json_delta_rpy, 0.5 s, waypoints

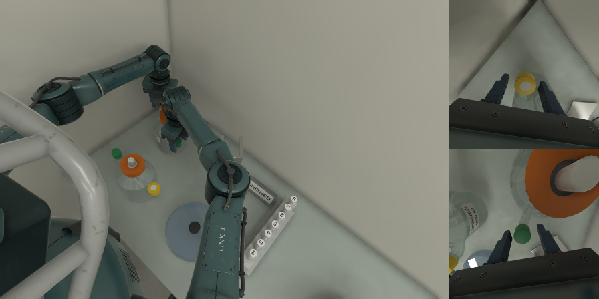R 524 99 123, 0 0 -100, 100 -4 0, 49. L 635 234 125, 1 0 -100, 31 -95 0, 57. Base. Camera 115 -179 846, 53 15 -83, 44 -89 12

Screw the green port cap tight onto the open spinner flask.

{"right": {"position": {"x": -5.6, "y": -8.3, "z": 44.7}, "rotation": {"roll": 2.1, "pitch": -4.2, "yaw": 2.9}}, "left": {"position": {"x": -1.0, "y": -12.7, "z": 52.8}, "rotation": {"roll": -0.5, "pitch": -1.8, "yaw": 7.3}}}
